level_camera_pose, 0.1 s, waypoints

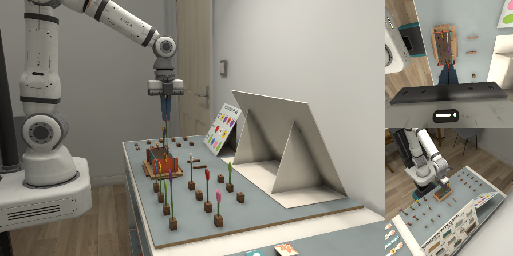R -90 161 936, -1 100 0, 95 1 30, 1. Camera 359, 0 21 98, 100 1 0
R478540484499600500595501530001

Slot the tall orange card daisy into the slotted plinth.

R478541484500600500595500530000
